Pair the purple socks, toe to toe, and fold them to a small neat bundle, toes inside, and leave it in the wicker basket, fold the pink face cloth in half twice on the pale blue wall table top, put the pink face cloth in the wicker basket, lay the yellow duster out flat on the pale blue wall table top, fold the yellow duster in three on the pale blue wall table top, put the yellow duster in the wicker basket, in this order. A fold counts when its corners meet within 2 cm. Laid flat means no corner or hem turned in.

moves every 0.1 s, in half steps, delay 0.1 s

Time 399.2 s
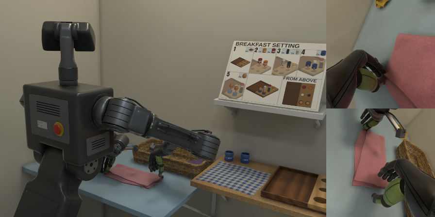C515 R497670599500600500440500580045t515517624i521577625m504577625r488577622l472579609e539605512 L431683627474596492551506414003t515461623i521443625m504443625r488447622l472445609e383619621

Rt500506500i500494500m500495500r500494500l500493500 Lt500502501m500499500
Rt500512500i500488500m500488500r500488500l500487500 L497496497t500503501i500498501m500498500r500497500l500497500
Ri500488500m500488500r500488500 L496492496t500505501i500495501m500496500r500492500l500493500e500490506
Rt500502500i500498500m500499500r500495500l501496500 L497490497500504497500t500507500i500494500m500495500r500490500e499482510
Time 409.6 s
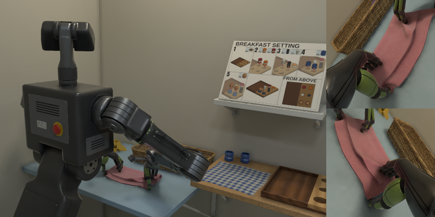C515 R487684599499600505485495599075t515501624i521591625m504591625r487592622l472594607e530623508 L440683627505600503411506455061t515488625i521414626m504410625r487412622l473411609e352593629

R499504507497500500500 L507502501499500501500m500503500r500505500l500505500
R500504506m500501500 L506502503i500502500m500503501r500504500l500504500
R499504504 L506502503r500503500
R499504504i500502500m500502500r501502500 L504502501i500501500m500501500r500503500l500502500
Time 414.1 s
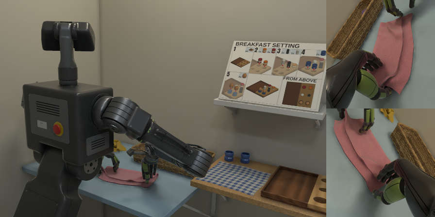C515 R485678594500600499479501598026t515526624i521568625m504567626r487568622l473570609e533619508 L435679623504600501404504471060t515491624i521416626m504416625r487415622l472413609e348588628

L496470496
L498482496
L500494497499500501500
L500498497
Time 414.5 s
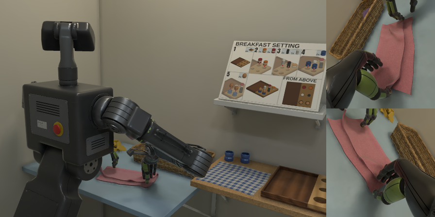C515 R485678594500600499479501598026t515526624i521568625m504567626r487568622l473570609e533619508 L434674623500600500404500471060t515491624i521416626m504416625r487415622l472413609e347583629

hold
R499498499500498500500t500501500i500499500 L498498496t500493500i500505500m500506500r500506500l500505500
R497498497503490497500 L497498489504500501500t500487500i500511500m500512500r500512500l500511500
R497500497507480493500 L494498483506500503500i500512500m500512500r500512500l500511500
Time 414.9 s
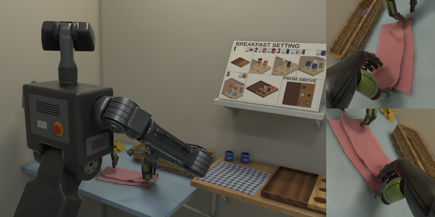C515 R485678594500600499478501598026t515526624i521567625m504567626r487568622l473570609e533619508 L434674623500600500404500471058t515490625i521417626m504417625r487417622l472415610e347583629

R496500499511472491500 L490498478506502503500t500489500i500512500m500512500r500512500l500510500
R496500499511470491500 L490498478509502502500t500498499i500503499m500501499r500506500l500506500
R496500499509470490500 L490498475509502502500t501486497i500508498m500504499r500506500l500507500
R497502497509468490500 L490498475509502502500t500497500i500502500m500503500r500501500l500503500
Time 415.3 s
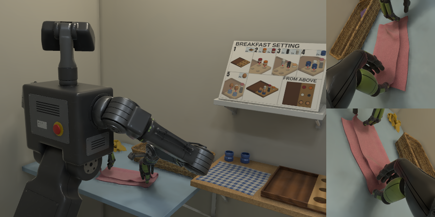C515 R484678595507600507458497590025t515527624i521567625m504567626r487568622l473570609e534616509 L431674619498600506404500472032t515477624i521431625m504430625r487432622l472429610e345585628

R499502499511468491500 L489500476509502502500
R497502500511470491500 L490502478509502502500t500496500i500502500m500501500r500503500l500503500
R496504499508474491500 L493512480511502502500t501482494i500510497m500505498r501500500l500499500
R497508497507480493500 L497522486516502501500t500501500i500499500m499500500r500499500
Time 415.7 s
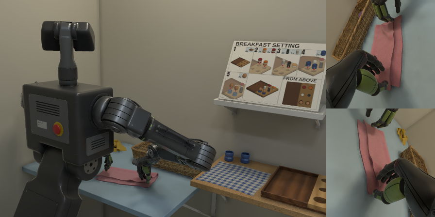C515 R484679595511598515439495579025t515527624i521567625m504567626r487568622l473570609e536613510 L429674615497599512404500473024t515472624i521433625m504433625r487433622l472432610e345587627

R499510499 L500528492515500498500i500496501m500499501r500498500
R499510499 L501528496514500497500i500494502
L500516497
R500500497
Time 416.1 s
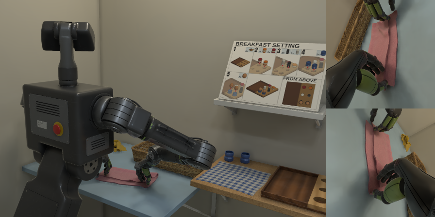C515 R484681596513597519432495573025t515527624i521567625m504567626r487568622l473570609e536613510 L430680613499597522404505474023t515471624i521433625m504433625r488433622l472430610e346595626

hold
hold
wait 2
R497500497500492500500 L503502494500510500500e506492505
R494504497500484500500 L504504493500520500500
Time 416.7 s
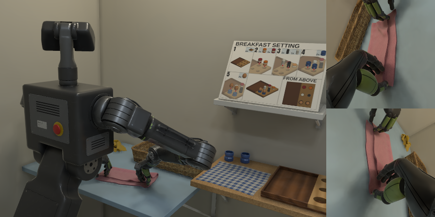C515 R484681595513597519432495573025t515527624i521567625m504567626r487568622l473570609e536613510 L429680613499597523404505474025t515473624i521433626m504433625r488433622l472430610e346595626

R493504499500482500500e507478522 L507504493501524499500
R494504497500484500500 L504504493501520499500
L501500496500512500500
L500498497
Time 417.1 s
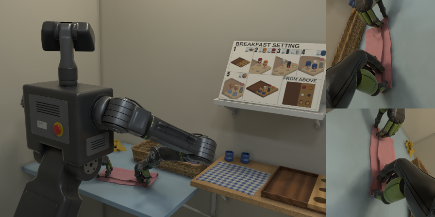C515 R482682595510597520424495565025t515527624i521567625m504567626r487568622l473570609e537609514 L431682612503597524401505489025t515473624i521433626m504433625r488433622l472430610e347594627

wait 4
L500498497
L501498496
hold
hold
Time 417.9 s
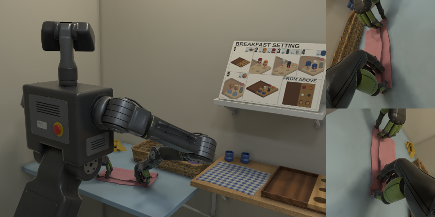C515 R482683595510597520423495564025t515527624i521567625m504567626r487568622l473570609e537609514 L431682612503597523401505491025t515473624i521433626m504433625r488433622l472430610e347593627

hold
R499500499
R499502499 L497500497
R499502499501500499500 L497504497
R499502499 L499504499
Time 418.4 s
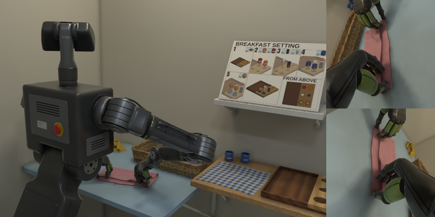C515 R482683595510597520423495564025t515527624i521567625m504567626r487568622l473570609e537609514 L430682611503597523401505491025t515473624i521433626m504433625r488433622l472430610e347593627

R499504499 L500502500
R500504500 L499504499
R501504499 L499504499
R501504499 Lt500501501
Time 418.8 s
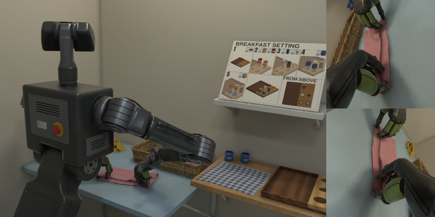C515 R482684596511597521423495564025t515527624i521567625m504567626r487568622l473570609e537610514 L431683612503597523401505491025t515473624i521433626m504433625r488433622l472430610e347594627

L500504500
Rt500499500
Lt500501500
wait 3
Rt500503500i500495500m500494499r500495500l500495500 Lt500496500i500505500m500505500r500505500l500506500
R499502501t500504500 L500502500t500495500
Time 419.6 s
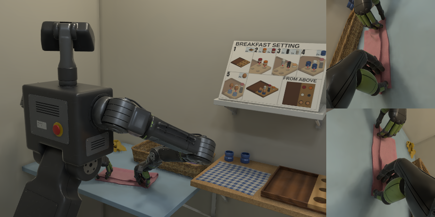C515 R482684596511597521423495564024t515527624i521566625m504567626r487567622l473569609e537610515 L431683612503597523401505491025t515473624i521434625m504434625r488433622l472430610e347594627

R496504502i500495500m500495500r500495500l500494500 L503502500500502500500i500506500m500505500r500506500l501506500
R496502502501502501500t501503500i500495500m500496500r500495500l500494500 L503504500t501495500i500506500m500505500r500506500l501506500
R497502500t501503500i500495500m500496500r500495500l500494500 L503502500t500496500i500506500m500505500r500506500l500506500
R497502500500500500500t501503500i500495500m500495500r500495500l500494500 L503502500t500496500i500506500m500505500r500506500l500506500
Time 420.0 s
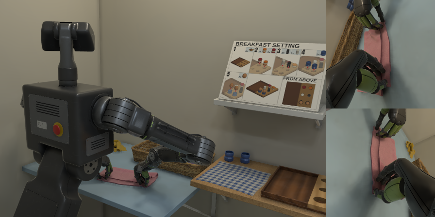C515 R481684596510597521424494564014t514531624i521560626m504560625r487561622l472562610e536611515 L432683612504597523400506492013t515468624i521440626m504440626r487441622l473439610e348594627

R496504502t501504500i500494500m500495500r500494500l500494500 L503504500t500495500i500507500m500506500r500506500l500506500
R496504502t501504500i500494500m500495500r500494500l500494500 L503504500t500495500i500507500m500506500r500506500l500506500
R497502500t501505500i500494500m500495500r500494500l500494500 L501504499t501494500i500508499m500506500r500506500l500506499
R499504499t501505500i500494499m500495500r500494500l500494499 L501504499t501493499i500508498m500506499r500506500l500506499
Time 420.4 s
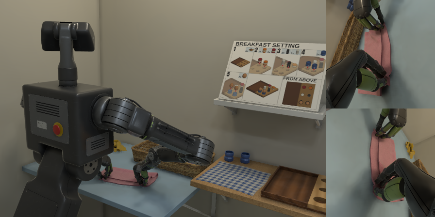C515 R480684597510597522424494564005t514534624i521554626m504554625r487553622l472554610e536611516 L433683612504597523400506492003t514464625i521447626m504446626r487448622l472447610e349594627

R499504499t501506500i500493498m500495500r500494500 L501504499t501492499m500507499
Rt501507500m500495500 Lt502488497i499507498m500503499
Rt501508500i500498500 Lt503475491i498514495m500505497
Rt502510497i499495498m500498499 Lt505463482i497521490m501509494
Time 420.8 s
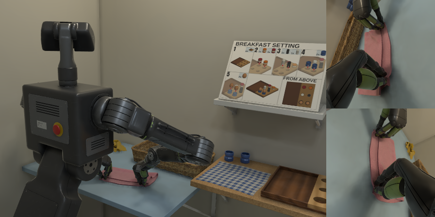C515 R480684598510597522424494564000t513536626i521550626m504548626r487547622l472549609e535611516 L433683612504597523400506492000t514464626i521450626m504450626r487453622l472451609e349594628

Rt504523491i498487495m500494497 Lt506460479i498522489m501510494
Rt506534483i498482491m501491495 Lt507464481
Rt506535481i498482491m501489494 Lt506473485
Rt507533482
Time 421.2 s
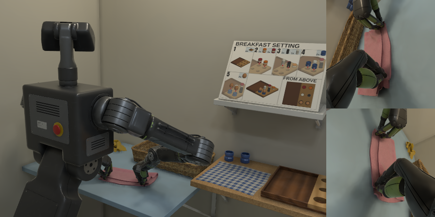C515 R480684598510597521424494564000t513544623i520546624m505548626r487547622l472549609e535611516 L434683612504597523400506492000t513451622i521454624m503451625r487453622l472452609e350594628

hold
R500504497
Rt506531483
L499500499
R503492500i497483491 L499488501
R504476504 L502472504
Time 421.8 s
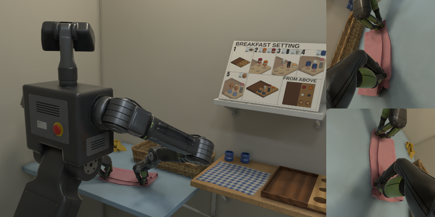C515 R480684598510597522424494564000t513545623i521546624m507549626r487547622l472549609e535611516 L433683612503597523400505492000t512451622i521454624m503451625r487453622l472452609e350594628

R506462508 L506462508i498517491
R506458508m498487493 L508460510
R507462507 L507462507t507474485
R506466505 L506466505
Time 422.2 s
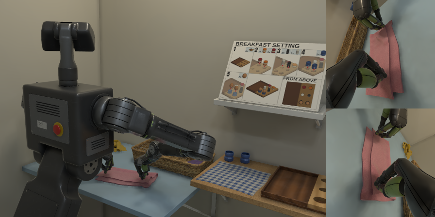C515 R481677600510597521424494564000t513546623i522546624m505550627r487547622l472549609e537608517 L435675614503597523400505492000t512451622i521454624m503451625r487453622l472452609e348590628

R503476503t503496502i500503501m499501499r500504500l501502500 L503478503t505488495i499506497m501504498r500496500l500496500
Ri500504501l501504500
Rt502496501i500504501 Lt504489495i499506497
Rt502506497i500497499m500498498 Lt503492496i500505498m500503499
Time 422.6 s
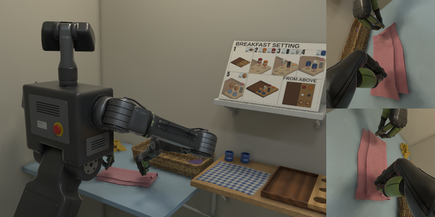C515 R482673601510597521424494564000t513543624i522550625m504551626r487550622l473552609e538605517 L435672615503597523400505492000t512451622i521452625m503450625r487450622l472448609e348587629

Rt502505498i500497499 Lt502497498i501502499m500502499
Rt501502499i500498499m500499499 Lt501504500i501498501m500500501
L501498499499500499500i501498501m499500500
R497500494497492500500t501497500i501503500m500503500r500505500l499504501 L500498494497506500500t500508501i501495502m499495501r500496500l500496501
R495504490493480502500t501484501i501515502m499515501r500511500l497514502 L498502490494514500500t500520502i502484503m499484502r499486501l498487502
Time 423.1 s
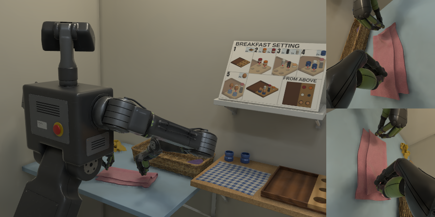C515 R482673601510597521424494564000t513544623i522550625m504551626r487551622l473553609e538605517 L435672615503597523400505492000t513454621i523451625m503449626r487449622l472448609e348587629

R494504489490474502500t501473502i502526502m499523501r500522501l498521502 L498504485490520502500t500530502i501472502m500477502r499477500l499478501
R494504486489470501500t501473500i500521500m500524500r500523500l500520500 L498506482489524503500t501527501i500475501m500477501r500477500l500478500e504486504
R492504485487468502500t500483500i498516499l501513499 L499506483490526502500t501516500i499483498m502485499r501486499l501486499e504488504
R492506485489468503500t500493499m501507499r500509499l502509498 L499506483489526501500i498492498r501492499l502491499e510484507
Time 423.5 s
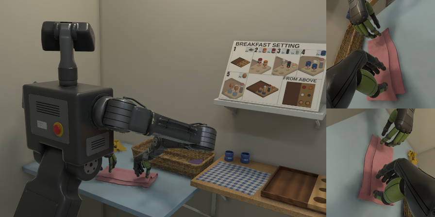C515 R481674598506599516413497550037t514521625i524572627m503573626r487571623l471573611e538601522 L435673612504599516400503506038t513481624i524427628m502427628r487428622l471427610e348584629

R492510488492472503500 L498508485490522502500i498497498m501497498e515486508
R492514490493480502500t501500500i499501499 L499514489493516502500t501500500e522492509
R495516493496490502500 L501518493e516502506
R498518496499496501500 L500518497t501499501i499501500m501501500e509510502
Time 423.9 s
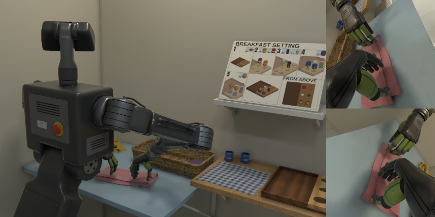C515 R479677596501600509405498531051t514514624i521579626m504579625r487580622l472582609e536603525 L434676609505600509403503523052t514487624i522420626m503420625r488420621l473418609e351582631

R500518497 L500518497500502500500t501499501e503516500
R500518497 L500518497e506516500
R500512497 L500512497500500500500e500510500
Le503506500
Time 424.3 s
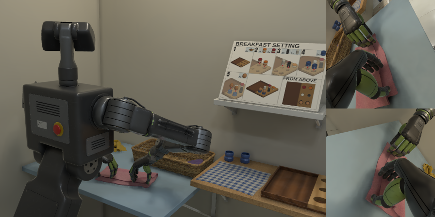C515 R479681595500600509404498529051t515514624i521579625m504579625r487580622l472582609e535605526 L434680609505600508403503524050t515486624i521421626m504421625r488420621l473418609e353585631

hold
hold
R500498497
R500502497 L497500497
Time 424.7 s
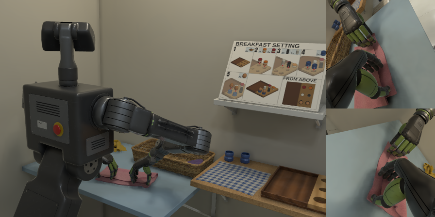C515 R479682595500600509404498529051t515514624i521579625m504579625r487580622l472582609e534606526 L434681609505600508403503524050t515486624i521421626m504421625r488420621l473418609e353586630

R500506497 L496506496
R500508497 L497508494
R500506497 L498506496501500501500
R500504497 L499506499
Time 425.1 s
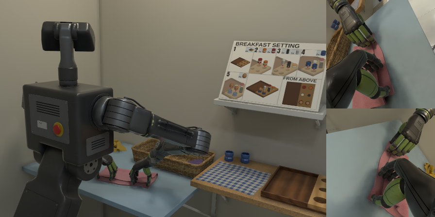C515 R479684595500600509404498529051t515514624i521579625m504579625r487580622l472582609e534606526 L434683608505600508403503524050t515486624i521421626m504421625r488420621l473418609e352587630

R499506499 L499506499
R499506499 L499504499
R501506499 L499504499
Li500500499
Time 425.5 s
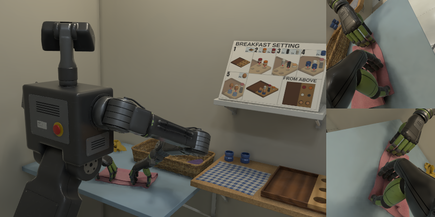C515 R479684595500600509404498529051t515513624i521579625m504579625r487580622l472582609e534607526 L434683608504600508403502524050t515485624i521421626m504421625r488420621l473418609e352588630

R500504497t500501501
Rm501500500 L500504500
R501504499500498500500t500502501
Ri500500501 L499504499
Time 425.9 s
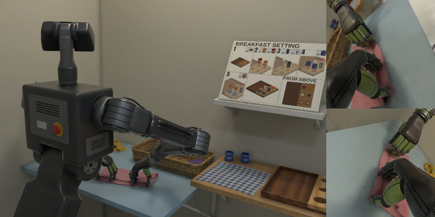C515 R479684595501600509404498529051t515514625i521579625m504579625r487580622l472582609e534607526 L434684608504600508403502524050t515486624i521421625m504421625r488420621l473418609e353588630

R500506497500500500500
Rt499501500 Li501499501m500499500
Lt501500500
Rt499502499i500500499m499500500
R500506497500500500500 Lm499500500
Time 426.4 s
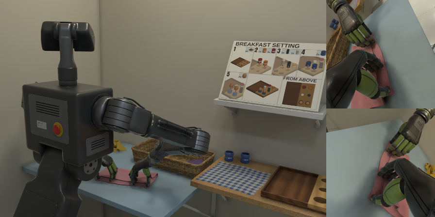C515 R479684595501600509404499529050t515514625i521579626m505579625r487580622l472582609e534607526 L434684608504600508403502524050t515486624i521421626m504421625r488420621l473418609e353588630

R500504497500500497500
Li500499500
hold
hold
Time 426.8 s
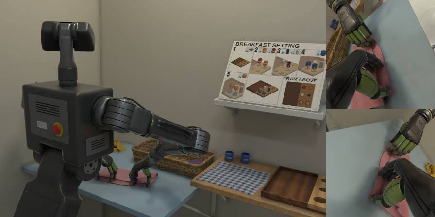C515 R479684595503600509404500529049t514515624i521579625m504579625r487580622l472582609e534606527 L434684608504600508403502524051t515486624i521421626m503421625r488420621l473418609e353588630

Rt500505500i500496500m500495500r500495500l500494500 Lt501495500i500505500m500505500r500505500l500504500
R499504499 L501504499t500495500
R496504499499502499500t501505500i500496500m500495500r500495500l500494500 L504504498i500505500m501505500r500505500l500504500
R496504499t501504500i500496500m500495500r500495500l500494500 L504504498t500495500i500506500m501505500r500505500l500504500
R496504499500500500500t501504500i500496500m500495500r500495500l500494500 L504504498i500506500m500505500r500505500l500504500
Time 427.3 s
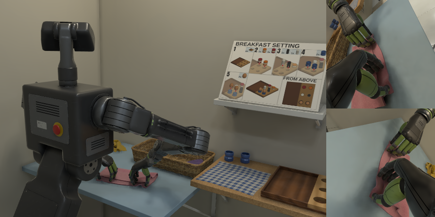C515 R478684596503600508405500530041t514519624i521575625m504575625r487575622l472575609e533607527 L435683608504600508403502524043t514483624i521425626m504426625r488425622l473423609e353588630

R496504499m500495500r500495500l500494500 L504504498t501496500i500506500m500505500r500505500l500504500
R496504499t501504500i500496500m500495500r500495500l500495500 L503504497t501495500i500506500m500505500r500505500l500504500
R496504499m500495500r500495500l500495500 L503504497i500507500m500505500r500505500l500504500
R496504499t501504501i500497501m500495500r500494500l500495500 L504504498t501495500i500507500m500505500r500505500l500504500
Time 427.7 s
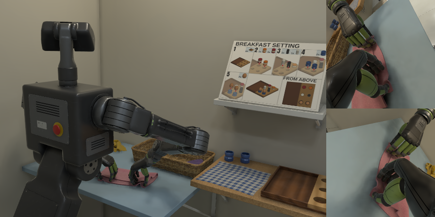C515 R477684596503600509404500530034t514521624i521571625m504569626r487569622l472568609e533607528 L436683608504600508403502524034t514480624i521430626m504432625r488431622l473428609e354588630

R496504499t501504501i500497501m500494500r500494500l500495500 L504504498t501495500i500508499m500505500r500505500l500505500
R496504499t500505500i500496501m500494500r500494500l500495500 L503504497t500495500i500508499m500505500r500505500l500505500
R496506499t500507500i500495500m500494500r500494500l500495500 L503504497t500495500i500508499m500505500r500505500l500505500
R494504497t501508500i500494500m500494500r500494500l500495500 L503504497t500495500m500506500r500505500l500506500
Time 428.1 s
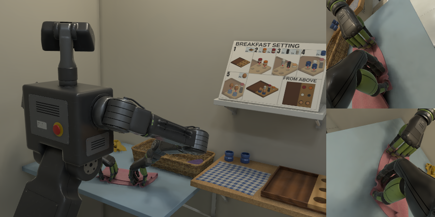C515 R475684597503600509404500530023t514525625i521565626m504562626r487561622l472561609e532607529 L437683607505600508403502524021t514475624i521438626m504439626r488438622l472434609e355589631

R496504499t501507500i500494500m500494500r500494500l500495500 L503506497t501494500i500507500m500506500r500505500l500506500
R496504499t501507499i500494499m500493499r500494500l501495500 L503506497t501494500i500507500m500506500r500505500l500506500
R496504499t501507499i500493499m500493499r500494500l501495500 L503504497t501494500i500507500m500506500r500505500l500506500
R496506499t500507499m500493499r500494499l500495500 L503506497t500494500i500508499m500506500r500505500l500506500
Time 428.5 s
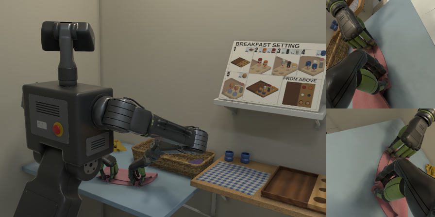C515 R474684597503600509404500530011t515532625i521560625m504556626r487554622l472555609e532607529 L439683607505600508403503524011t515470625i521443626m504445626r488443622l472441610e356589631

R497504497t500505500i500495500m500494499r500494499l500495500 L503506497t500493499i500509498m500507499r500505500l500506500
R497504497t500506500i500495500m500494499l500496500 Lt500492499i499508498m500507499r500506500l500506500
R500506497t500501499i500495500m500493499 L500504497t501486496i499508497m500505497r500506500l500505500
Ri500494500 Lt503473490i498515494m501508495
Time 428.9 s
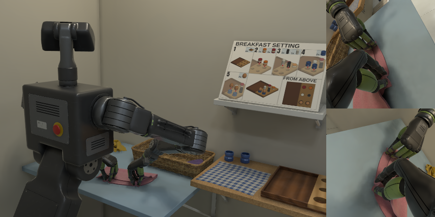C515 R473684597503600509404500530005t514534625i521555626m503552626r487548622l472550609e532607530 L440683607505600508403503524005t515468625i521448626m504450627r487450622l472449610e357589631

Ri500493499m501498499 Lt505462482i497522490m501511493
Ri500493498 Lt505462482
R504506496t501514496i500494497m501495497
Rt503527491i499488495m501491496 Lt505462482i497522490m503511495
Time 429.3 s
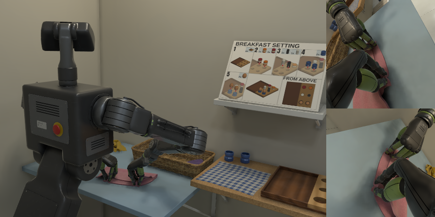C515 R473684597502600509404500530004t515532625i521551626m504551626r487548621l472549609e532607530 L440683607505600508403503524000t515465625i522449626m502451625r487453622l472451610e357589631

R504500496t505537483i498482491m501488494 L499498501m503512495
R507482501500506500500t504536483m501487494 L502482507501500501500i497522489
R509464505501510499500 L508466512t505462481
R509452511503510497500i498480490 L511456515503502503500
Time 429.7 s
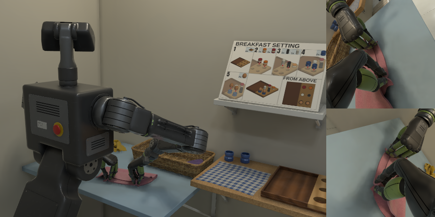C515 R474682598503600509405500532000t516537624i521552626m505551627r487548621l472549609e532606530 L440681608504600509403502524000t516465625i521449626m508450627r487453622l472451610e358588632

R509452511501510499500i498479490m500486493 L512454516
R509452511503512500500 L515456516503500503500
R509458508503510500500 L512462514503500503500
R504476504501506499500t504535482 L506478505
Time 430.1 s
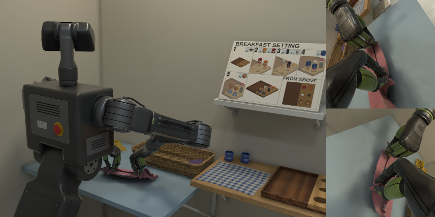C515 R476672601505599510408500540000t515537624i521552626m505551627r487548621l472549609e535601529 L443672612503599511403500525000t516465625i522449626m508450627r487453622l472451610e361578633

hold
L499498499
hold
hold
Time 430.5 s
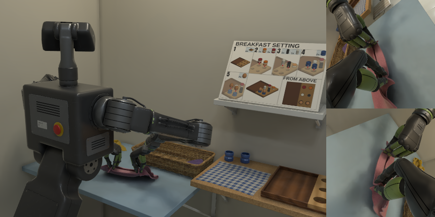C515 R476670602505599510409500542000t515537624i521552626m505551627r487548621l472549609e536599529 L443670613502599511403499525000t516465625i522449626m508450627r487453622l472451610e362574634

hold
hold
hold
hold
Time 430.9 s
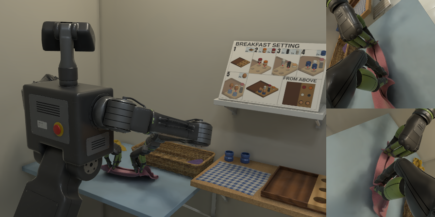C515 R476670601505599510409500542000t515537624i521552626m505551627r487548621l472549609e536599529 L443670613502599511403499525000t516465625i522449626m508450627r487453622l472451610e362574634

hold
R504482504501506499500e503486503 L506482505501498499500e493498499
R509464508501512499500e507476501 L512464514504498498500e493488496
R510450512503518500500e510470498 L515450522504498498500e496474496
R513440515504522498500 L521440527504498498500e494472497
